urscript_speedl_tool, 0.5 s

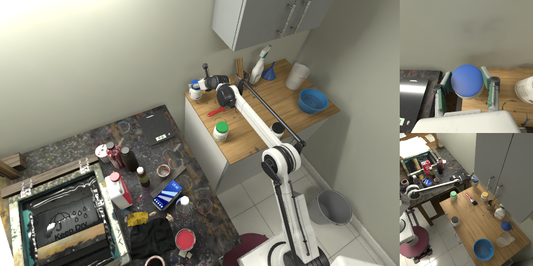R 42 947 964, -47 65 59, 78 0 63, 68. Base. Camera 1101, 6 84 54, 100 -7 0

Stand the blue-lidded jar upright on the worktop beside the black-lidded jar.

speedl(in_tool([-0.078, 0.070, -0.091, -0.08, -0.01, 0.08]), a=5)
rq_move(136)
set_base([0.000, 0.000, 0.000])
